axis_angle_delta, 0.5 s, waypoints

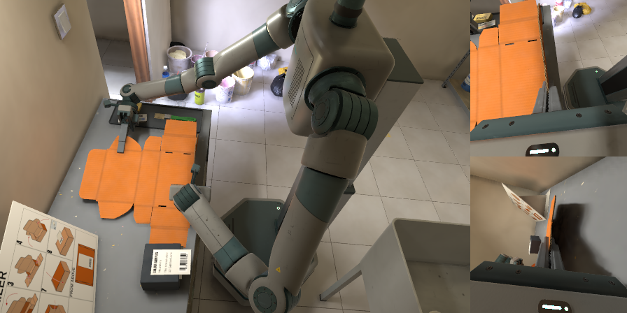R 681 -53 75, -1 96 -27, 4 -27 -96, 2. L 401 81 50, 0 -65 -76, -100 0 0, 2. Base. Camera 363 722 1012, -10 -64 -76, -99 1 12

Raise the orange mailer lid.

right position: -2.0 0.5 3.8; rotation: 0.25 -0.95 0.21 27.0; gripper: 0.0
left position: -0.1 -0.6 -1.6; rotation: 1.00 0.05 0.01 6.0; gripper: 0.0
base: 0.0 0.0 0.0
